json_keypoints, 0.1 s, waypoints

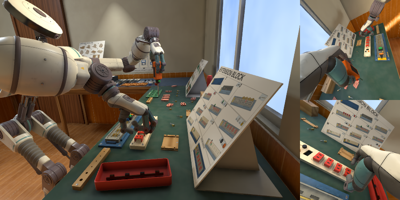R 753 -161 48, 4 0 -100, 100 8 4, 24, tips 24 27 134, 25 89 135, 9 54 93. L 703 288 241, -1 0 -100, -64 77 1, 36, tips 21 -29 153, 30 -85 154, 5 -85 154. Base. Camera 975 -629 329, -32 90 -28, 95 32 -6
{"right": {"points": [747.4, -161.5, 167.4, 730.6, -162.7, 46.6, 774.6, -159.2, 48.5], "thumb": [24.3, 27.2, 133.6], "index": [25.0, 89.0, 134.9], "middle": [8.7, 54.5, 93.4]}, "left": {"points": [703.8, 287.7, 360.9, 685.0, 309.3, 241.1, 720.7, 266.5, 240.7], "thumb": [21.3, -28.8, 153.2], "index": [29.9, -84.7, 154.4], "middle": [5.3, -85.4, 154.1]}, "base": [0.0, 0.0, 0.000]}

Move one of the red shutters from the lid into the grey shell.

{"right": {"points": [747.1, -161.6, 167.5, 730.4, -162.9, 46.7, 774.3, -159.3, 48.6], "thumb": [24.4, 27.7, 133.0], "index": [24.9, 88.8, 135.0], "middle": [8.7, 53.7, 92.9]}, "left": {"points": [703.5, 287.9, 361.8, 689.3, 304.1, 242.0, 716.2, 272.2, 241.7], "thumb": [23.7, -59.9, 144.2], "index": [29.2, -65.7, 149.3], "middle": [5.8, -73.8, 149.7]}, "base": [-0.2, 0.1, 0.000]}
